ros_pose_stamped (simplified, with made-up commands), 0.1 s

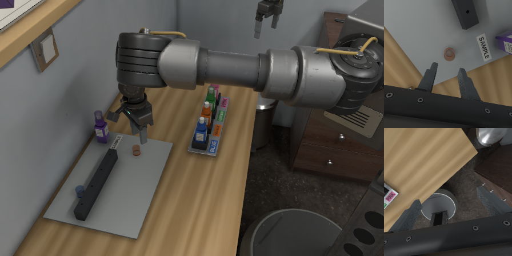R 541 -265 204, 0 0 -100, 0 -100 0, 110. L 548 396 79, 0 -1 -100, 98 -17 0, 41. Base. Camera -69 847 815, 48 -55 -68, -73 -68 3
right_pose: {position: {x: 0.5410, y: -0.2651, z: 0.2036}, orientation: {x: 1.000, y: 0.000, z: 0.000, w: 0.000}}
right_gripper: {position: 0.1100}
left_pose: {position: {x: 0.5476, y: 0.3961, z: 0.0794}, orientation: {x: 0.766, y: 0.642, z: -0.003, w: 0.002}}
left_gripper: {position: 0.0408}
base: {forward: 0.0000, left: 0.0000, turn_left: 0.000}

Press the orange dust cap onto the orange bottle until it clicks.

right_pose: {position: {x: 0.5411, y: -0.2654, z: 0.2036}, orientation: {x: 1.000, y: 0.000, z: 0.000, w: 0.000}}
left_pose: {position: {x: 0.5499, y: 0.4105, z: 0.0672}, orientation: {x: 0.766, y: 0.643, z: 0.000, w: 0.001}}
